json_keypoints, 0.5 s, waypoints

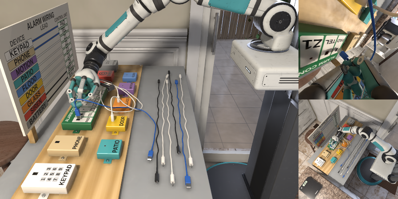R 763 181 937, 13 85 -50, 44 40 80, 17, tips 0 32 89, 5 6 141, -3 -8 126, -8 6 144, 17 5 105. Base. Camera 472 915 1377, 4 -87 -49, -100 -4 -1
{"arm": {"points": [747.0, 78.1, 997.0, 754.8, 173.1, 921.8, 771.1, 188.2, 951.7], "thumb": [0.0, 31.9, 88.7], "index": [4.8, 5.8, 141.4], "middle": [-2.7, -7.7, 126.0], "ring": [-7.8, 5.9, 143.7], "little": [16.9, 4.9, 104.6]}, "base": [0.0, 0.0, 0.000]}

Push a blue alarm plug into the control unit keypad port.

{"arm": {"points": [743.6, 90.7, 1003.4, 756.7, 176.5, 918.4, 771.9, 194.9, 947.9], "thumb": [0.0, 27.8, 100.1], "index": [-8.2, 12.7, 130.5], "middle": [-11.3, -15.1, 111.7], "ring": [2.7, -3.2, 134.6], "little": [20.3, 6.6, 94.2]}}
